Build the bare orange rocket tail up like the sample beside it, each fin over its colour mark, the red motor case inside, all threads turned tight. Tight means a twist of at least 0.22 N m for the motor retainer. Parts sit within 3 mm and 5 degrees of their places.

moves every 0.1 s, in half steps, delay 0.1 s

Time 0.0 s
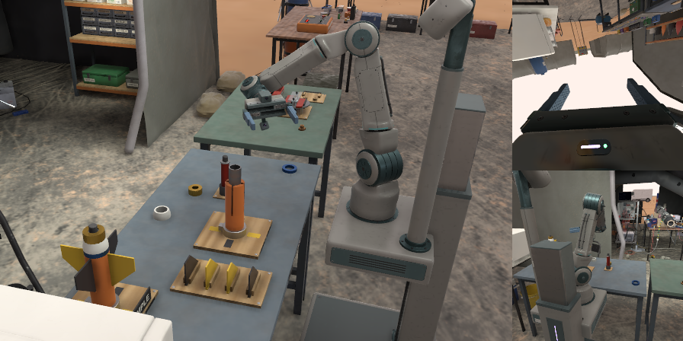C528 R520632565524507403597492524110e582584615

hold
R500496500
R500488500e500488500
R500474500e499474502
R500462500e499460502
R500452500e501454498
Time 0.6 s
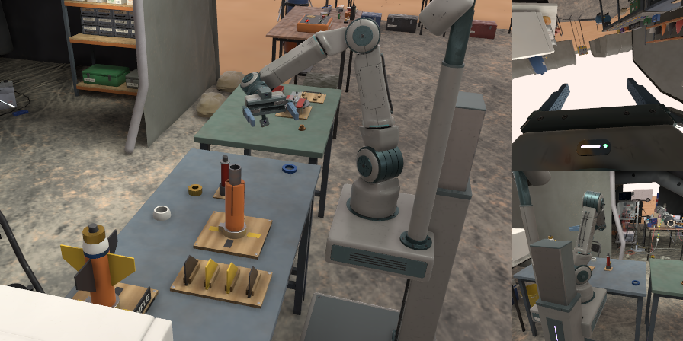C528 R520628565524507403597492524110e582581614

R500442500e504452493
R500446500e503454495
R500454500e501456498
R500458500e500456500
R500456500e500456500
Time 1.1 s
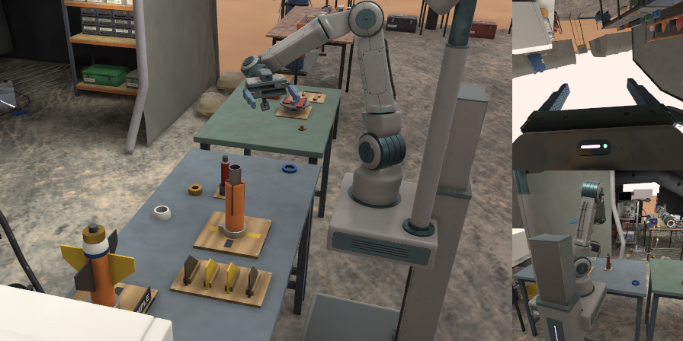C528 R520615565524507403597492524110e583569613

R500458500e499456502
R500458500e499456502
R500458500e499456502
R502454501e500456500
R500456500e499456502
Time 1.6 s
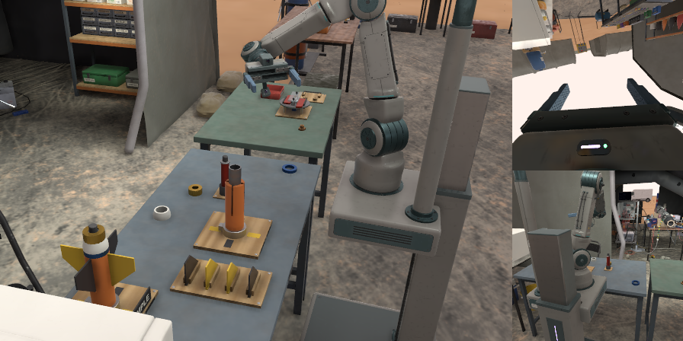C528 R520603565524507403597492524110e583556614

R500456500e500456500
R500456500e500456500
R500456500e500456500
R500462500e498458503
R500472500e495462509
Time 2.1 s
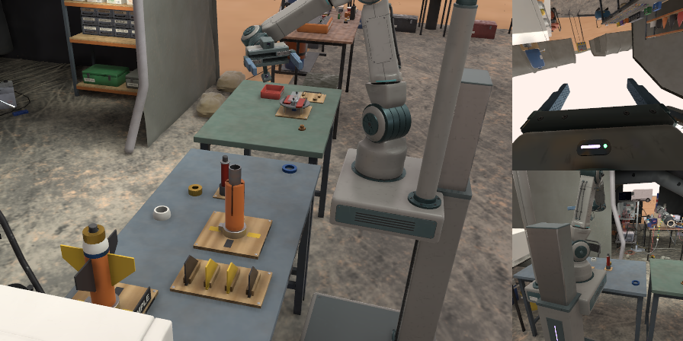C528 R520592565524507403597492524110e583545614

Re496478507
hold
R500500500
hold
hold
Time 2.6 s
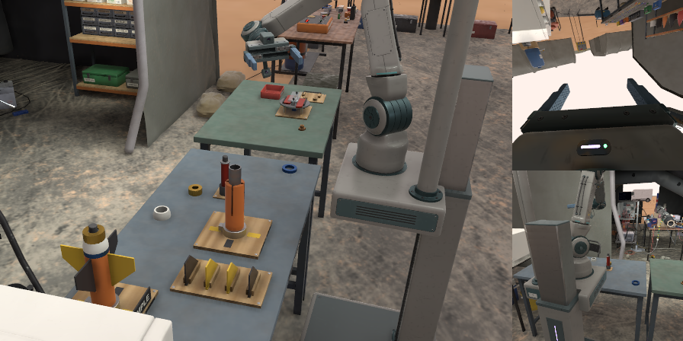C528 R520590565524507403597492524110e582542615

hold
B500500498
B499500494
B498500487
B496500480
B495500474
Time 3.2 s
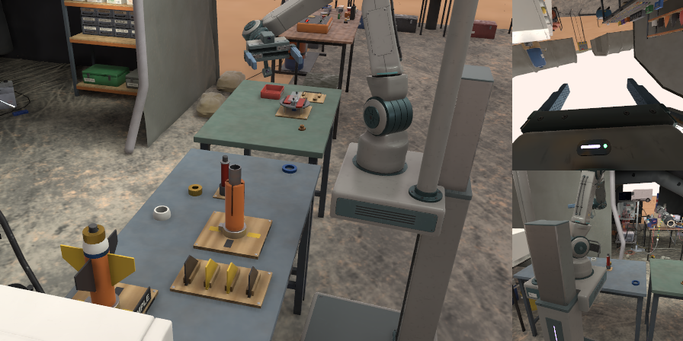C528 R520590567522507403597492522110e583542615

R501498503 B494500469
B494500463
B493500458
B492500452
R500500500 B490500447
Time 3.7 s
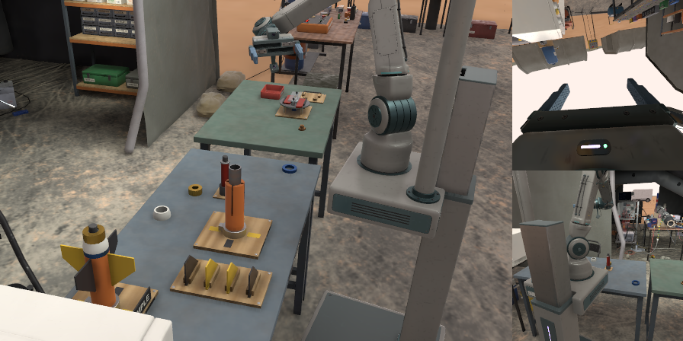C528 R522590580508507401599492508110e591542618

B489501442
B489501438
B488501433
B488501429
B487501425
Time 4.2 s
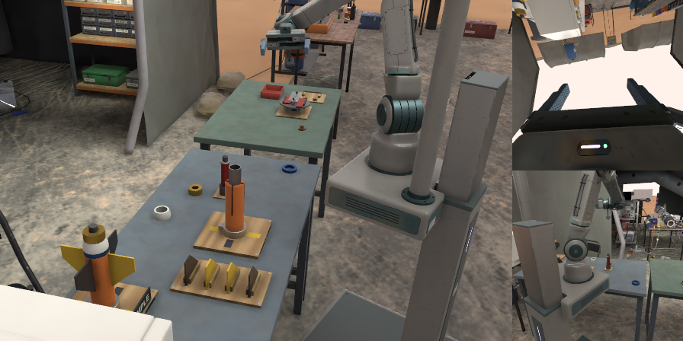C528 R527590597489507401599492488110e601542621

R502500501 B486501422
B485501419
B485501416
B485501413
B484501411
